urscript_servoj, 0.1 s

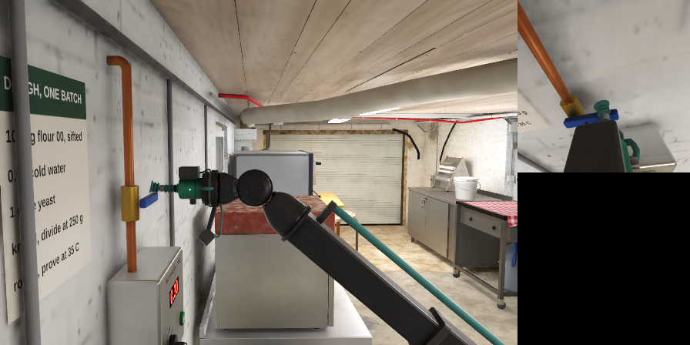R joints -82 129 291 284 13 -40 -10, 162 999 1617, 0 100 1, 100 0 0, 40. Torso joints 447. Camera -609 809 1713, 100 -1 -9, -1 -100 0
servoj([-1.4316, 2.2580, 0.291, 0.284, 0.2222, -0.6950, -0.1706])
rq_move(0)
set_torso([0.447])

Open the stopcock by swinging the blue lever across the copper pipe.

servoj([-1.4314, 2.2645, 0.293, 0.286, 0.2193, -0.7070, -0.1691])
